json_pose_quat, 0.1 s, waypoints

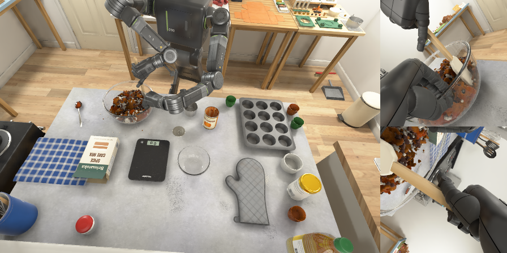R 428 -109 229, -11 -95 -30, 98 -6 -18, 0, tips 65 97 76, 23 44 58, 6 45 53, -12 42 46, -28 39 44. L 497 19 103, -11 -40 -91, 23 88 -42, 0, tips 17 -40 124, 21 -54 126, 4 -50 126, -12 -47 122, -26 -51 109. Base. Camera 1067 416 865, -55 -17 -82, -35 94 4
{"right": {"position": [0.428, -0.109, 0.229], "rotation": [0.352, 0.548, 0.591, -0.477], "gripper": 0.000, "thumb": [0.065, 0.097, 0.076], "index": [0.023, 0.044, 0.058], "middle": [0.006, 0.045, 0.053], "ring": [-0.012, 0.042, 0.046], "little": [-0.028, 0.039, 0.044]}, "left": {"position": [0.497, 0.019, 0.103], "rotation": [0.029, -0.127, -0.968, 0.213], "gripper": 0.000, "thumb": [0.017, -0.040, 0.124], "index": [0.021, -0.054, 0.126], "middle": [0.004, -0.050, 0.126], "ring": [-0.012, -0.047, 0.122], "little": [-0.026, -0.051, 0.109]}, "base": [0.000, 0.000, 0.000]}

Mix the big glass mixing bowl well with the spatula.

{"right": {"position": [0.437, -0.115, 0.216], "rotation": [0.392, 0.557, 0.561, -0.470], "thumb": [0.064, 0.095, 0.079], "index": [0.023, 0.045, 0.056], "middle": [0.006, 0.047, 0.053], "ring": [-0.012, 0.043, 0.047], "little": [-0.028, 0.040, 0.043]}, "left": {"position": [0.497, 0.018, 0.104], "rotation": [0.029, -0.127, -0.968, 0.212], "gripper": 0.001, "thumb": [0.013, -0.075, 0.104], "index": [0.019, -0.033, 0.114], "middle": [0.005, -0.039, 0.119], "ring": [-0.012, -0.045, 0.122], "little": [-0.025, -0.050, 0.109]}}
